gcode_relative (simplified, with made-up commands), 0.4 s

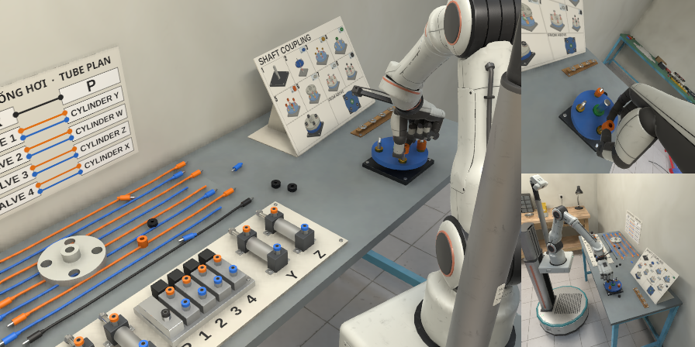R 552 -300 78, 0 0 -100, 44 -90 0, 8, tips 25 44 154, 25 84 157, 9 64 89, -14 61 79, -31 60 72. Base. Camera -376 625 880, 73 -39 -56, -50 -87 -4

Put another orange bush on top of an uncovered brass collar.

G91 G1 X0.3 Y-0.2 Z-9.8 A0.0 B0.0 C0.0 S0.0
